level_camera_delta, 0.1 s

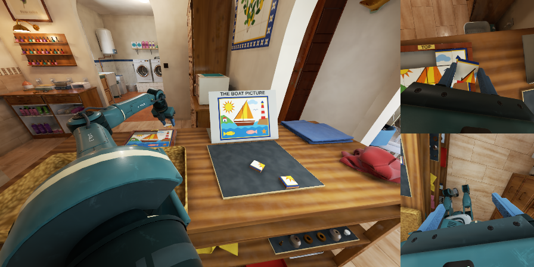R 392 44 -91, 0 100 0, 55 0 -84, 110. L -185 342 712, 10 90 43, 97 -1 -22, 49. Base. Head 57 30. Camera 442, 0 50 87, 100 0 0

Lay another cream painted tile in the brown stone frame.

R500500500 L441506519500483500494 B500500500
